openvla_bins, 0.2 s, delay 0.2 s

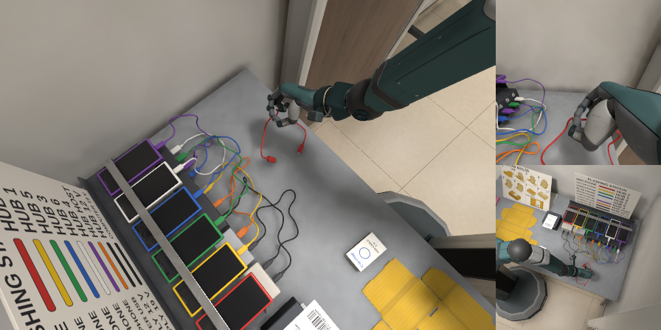R 59 -119 654, -53 48 70, -39 -87 30, 0, tips 17 36 106, 20 50 108, 7 44 66. Base. Camera 719, -5 -31 -95

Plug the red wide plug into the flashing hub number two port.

118 120 143 129 128 131 0 128 129 127 129 127 127 128 129 127 128 128 128
